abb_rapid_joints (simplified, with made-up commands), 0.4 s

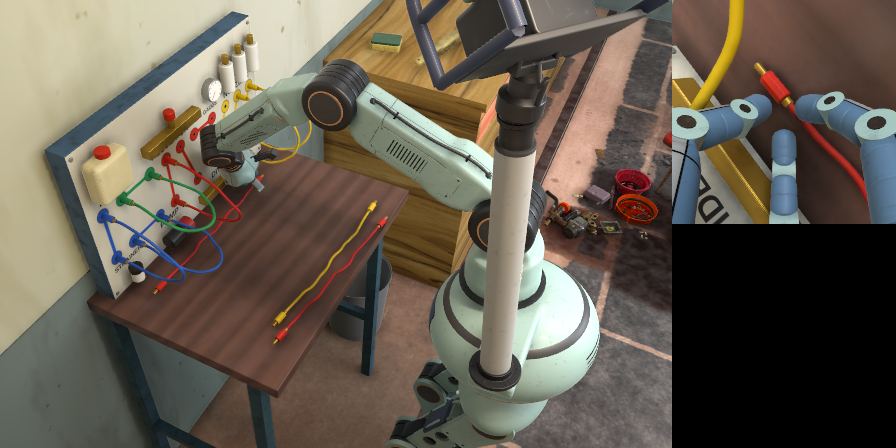R joints -2 53 73 -45 52 -68, 624 -118 879, 9 -55 -83, -14 82 -56, 20, tips 0 -18 147, 15 9 147, -16 9 147. Torso joints 289. Base. Camera -132 911 1948, 32 -64 -70, -89 -45 1
MoveAbsJ [-2.0,52.7,72.9,-45.1,52.2,-67.5], v10, fine, tool0;
g_MoveTo 19.8;
Set_thumb [0.0,-18.2,146.9];
Set_index [15.2,8.6,146.6];
Set_middle [-15.6,9.1,147.0];
Set_torso [289.3];
Set_base [0.0,0.0,0.0];

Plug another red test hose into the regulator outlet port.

MoveAbsJ [-0.6,55.3,71.3,-45.8,50.5,-67.0], v80, fine, tool0;
g_MoveTo 19.7;
Set_thumb [0.0,-17.7,146.1];
Set_index [15.7,9.4,146.8];
Set_middle [-15.9,9.1,147.0];
Set_base [0.1,0.0,0.0];
